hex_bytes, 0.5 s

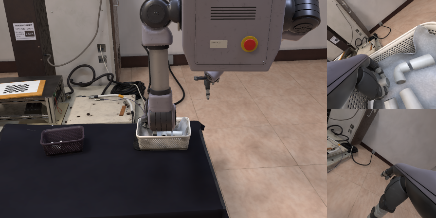R 218 782 1830, 1 96 27, 6 -27 96, 96, tips 15 -12 123, 26 105 124, 5 106 125, -16 106 122, -40 102 103. L -63 880 1546, 0 100 0, 20 0 -98, 10, tips 14 -28 124, 22 -62 125, 5 -43 72, -11 -40 64, -27 -38 58. Base. Camera 1210, -1 44 90, 100 2 0

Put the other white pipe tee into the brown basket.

8008008008008008000008008008008008008008008008008008008008008008007F185D671800800800FFF8007E47FE7FF8107F88007FE7C57FF7FF7C57FF8007E1800800800
